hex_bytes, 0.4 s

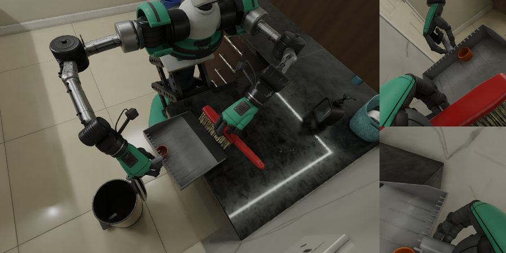R -48 641 228, 39 87 29, 60 0 -80, 16, tips 16 31 124, 23 62 126, 7 62 125, -10 43 56, -22 42 50. L 179 573 333, -4 100 -5, 80 6 60, 30, tips 15 -23 124, 23 -68 125, 6 -68 125, -10 -43 56, -22 -42 51. Camera 1573, 9 86 50, 99 -11 0

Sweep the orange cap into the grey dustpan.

7286CF75973586F89BFBF800800800800800800800800800800800800800800800800800800800800800D868008008008008008008047F780D800800800800800800
